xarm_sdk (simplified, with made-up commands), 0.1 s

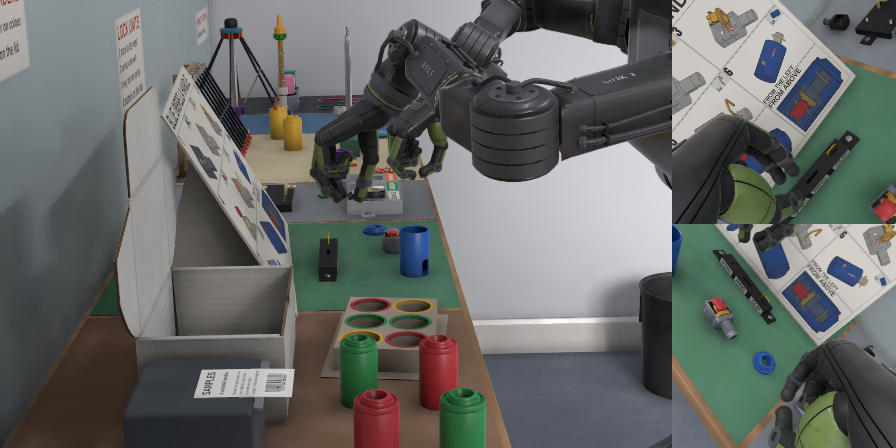R 404 -178 68, 0 1 -100, 92 39 1, 0, tips 17 37 106, 19 57 108, 7 44 74, -10 40 66, -21 40 59. L 509 17 103, -1 0 -100, -95 30 1, 12, tips 15 -34 125, 24 -60 125, 6 -61 125, -10 -40 67, -22 -39 60. Base. Camera 504 1505 486, 2 -96 -28, -100 -1 -2
right.set_servo_cartesian([404.0, -177.7, 68.0, 179.6, -0.3, 113.1])
right.set_gripper_position(0)
right.move_thumb(17.0, 37.1, 106.1)
right.move_index(18.6, 57.5, 108.2)
right.move_middle(6.6, 43.5, 74.1)
right.move_ring(-9.9, 40.1, 65.9)
right.move_little(-20.9, 39.6, 59.4)
left.set_servo_cartesian([509.2, 16.6, 102.6, 179.7, -0.1, -107.3])
left.set_gripper_position(102)
left.move_thumb(15.0, -33.7, 124.6)
left.move_index(23.9, -59.8, 125.5)
left.move_middle(6.2, -60.6, 125.0)
left.move_ring(-9.7, -40.2, 66.5)
left.move_little(-21.5, -39.0, 60.1)
base.move(0.0, 0.0, 0.0)

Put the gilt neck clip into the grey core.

right.set_servo_cartesian([402.2, -184.3, 67.7, 179.6, -0.4, 115.0])
right.set_gripper_position(4)
right.move_thumb(17.1, 37.2, 106.0)
right.move_middle(6.6, 43.4, 74.1)
right.move_ring(-9.9, 40.2, 65.6)
right.move_little(-20.7, 39.6, 59.4)
left.set_servo_cartesian([523.3, -12.0, 86.5, 179.6, -0.1, -98.8])
left.set_gripper_position(104)
left.move_thumb(14.9, -33.6, 124.6)
left.move_index(23.9, -60.0, 125.5)
left.move_middle(6.2, -60.8, 125.1)
left.move_ring(-9.8, -40.9, 66.0)
left.move_little(-21.2, -39.0, 60.4)
base.move(-0.1, -0.1, 0.0)
